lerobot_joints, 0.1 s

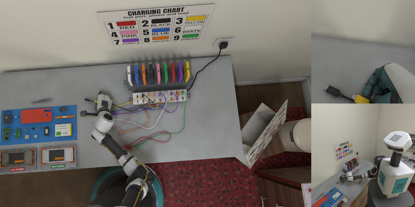R joints 0 24 81 -4 -42 82, 483 -442 821, 43 20 -88, 47 -88 3, 7, tips 18 31 106, 18 63 108, 6 44 74, -10 41 65, -21 39 59. Torso joints 430. Base. Camera 84 -477 2091, 11 -12 -99, -77 -64 -1
{"j1.pos": -0.1, "j2.pos": 24.2, "j3.pos": 81.4, "j4.pos": -4.4, "j5.pos": -42.2, "j6.pos": 82.4, "grip.pos": 7, "thumb_x.pos": 17.6, "thumb_y.pos": 31.2, "thumb_z.pos": 106.5, "index_x.pos": 18.0, "index_y.pos": 62.9, "index_z.pos": 107.6, "middle_x.pos": 6.4, "middle_y.pos": 43.8, "middle_z.pos": 74.2, "ring_x.pos": -9.7, "ring_y.pos": 40.9, "ring_z.pos": 65.5, "little_x.pos": -21.4, "little_y.pos": 39.3, "little_z.pos": 59.1, "t1.pos": 430.3, "forward.pos": 0.0, "left.pos": 0.0, "turn_left.pos": 0.0}

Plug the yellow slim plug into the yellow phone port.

{"j1.pos": 0.2, "j2.pos": 23.3, "j3.pos": 80.9, "j4.pos": -7.5, "j5.pos": -43.4, "j6.pos": 85.7, "grip.pos": 7, "thumb_x.pos": 17.7, "thumb_y.pos": 31.0, "thumb_z.pos": 106.5, "index_x.pos": 18.0, "index_y.pos": 62.8, "index_z.pos": 107.5, "middle_x.pos": 6.4, "middle_y.pos": 43.9, "middle_z.pos": 73.7, "ring_x.pos": -9.7, "ring_y.pos": 40.4, "ring_z.pos": 65.6, "little_x.pos": -21.2, "little_y.pos": 39.2, "little_z.pos": 58.6, "t1.pos": 430.3, "forward.pos": -0.1, "left.pos": -0.1, "turn_left.pos": 0.0}
